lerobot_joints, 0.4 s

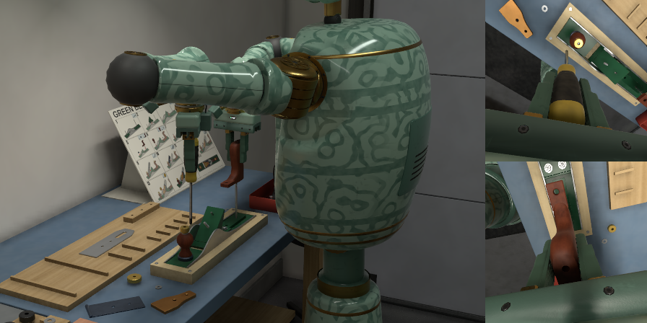R joints 89 26 -95 127 114 -105 45, 346 -61 1082, 1 2 -100, 100 0 1, 25. L joints 112 60 -104 145 126 -99 139, 317 213 1145, 0 -1 -100, 41 -91 1, 29. Torso joints 457. Base. Camera -453 1501 1616, 43 -85 -30, -89 -45 0
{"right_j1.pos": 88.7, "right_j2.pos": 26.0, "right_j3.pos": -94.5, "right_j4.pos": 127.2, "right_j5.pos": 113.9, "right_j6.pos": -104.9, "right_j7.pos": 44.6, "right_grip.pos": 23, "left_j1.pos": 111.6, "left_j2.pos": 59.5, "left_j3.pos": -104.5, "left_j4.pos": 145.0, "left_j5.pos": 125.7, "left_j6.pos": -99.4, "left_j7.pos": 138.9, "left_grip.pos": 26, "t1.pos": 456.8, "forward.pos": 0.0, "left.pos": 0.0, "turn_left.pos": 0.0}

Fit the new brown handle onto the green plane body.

{"right_j1.pos": 84.5, "right_j2.pos": 25.6, "right_j3.pos": -96.5, "right_j4.pos": 125.1, "right_j5.pos": 108.9, "right_j6.pos": -104.1, "right_j7.pos": 43.5, "right_grip.pos": 0, "left_j1.pos": 111.6, "left_j2.pos": 59.6, "left_j3.pos": -104.5, "left_j4.pos": 145.0, "left_j5.pos": 125.7, "left_j6.pos": -99.5, "left_j7.pos": 138.9, "left_grip.pos": 17, "t1.pos": 456.8, "forward.pos": 0.0, "left.pos": 0.0, "turn_left.pos": 0.0}
